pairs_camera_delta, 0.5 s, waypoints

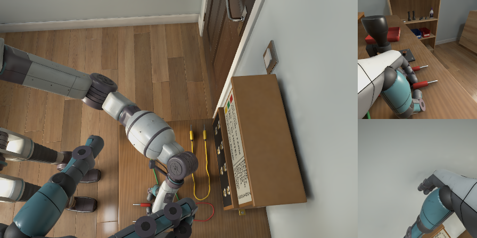R -53 70 313, 59 -55 59, 80 48 -36, 119, tips 21 -14 152, 30 130 154, 6 130 155. L -116 330 1028, -50 32 81, 1 -93 37, 9, tips 25 -37 133, 26 -78 135, 8 -54 93. Base. Camera 1078, 2 -37 -93

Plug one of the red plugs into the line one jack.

R: position x=+1 y=+0 z=+0 thumb thumb_x=+0 thumb_y=+0 thumb_z=+0 middle middle_x=+0 middle_y=+0 middle_z=+0 | L: position x=+0 y=+1 z=+2 rotation rx=-0.1 ry=-0.1 rz=+0.0 grip=-7 thumb thumb_x=-1 thumb_y=-3 thumb_z=+0 index index_x=+0 index_y=+8 index_z=+0 middle middle_x=+0 middle_y=+0 middle_z=+0 | base forward=+0 left=+0 turn_left=+0.0
